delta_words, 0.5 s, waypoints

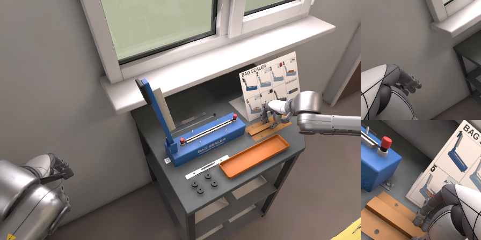R 338 768 670, 0 100 2, -47 -2 88, 15, tips 16 33 134, 26 65 135, 7 65 135, -11 46 61. L -322 535 284, 8 100 4, 47 0 -88, 104, tips 9 10 133, 25 -112 135, 6 -113 135, -11 -113 131. Base. Camera 1506, -4 73 68, 100 5 0

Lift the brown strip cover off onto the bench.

R right 0 tipleft 1 open 11t499493500i500507500m500507500r500499500 L left 1m500500500 B500500500
